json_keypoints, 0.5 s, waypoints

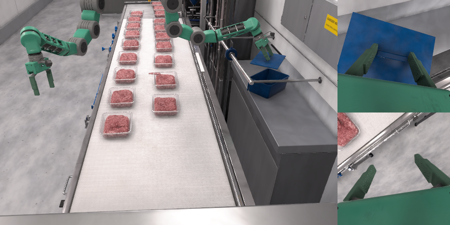R 601 -405 1303, 18 9 -98, 94 -32 14, 104. L 25 895 1197, 32 50 -80, 85 -53 0, 79. Base. Camera 1944 124 2000, -84 4 -54, 5 100 0
{"right": {"points": [579.0, -416.5, 1420.1, 542.7, -385.3, 1293.8, 658.7, -425.4, 1311.4]}, "left": {"points": [-12.6, 834.8, 1293.0, 67.3, 868.8, 1196.5, -16.3, 921.7, 1196.6]}, "base": [0.0, 0.0, 0.000]}

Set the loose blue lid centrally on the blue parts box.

{"right": {"points": [578.9, -416.3, 1420.0, 542.7, -385.1, 1293.7, 658.7, -425.2, 1311.4]}, "left": {"points": [-26.0, 873.9, 1220.2, 58.5, 883.9, 1124.4, 2.4, 953.8, 1124.2]}, "base": [0.1, 0.0, 0.000]}
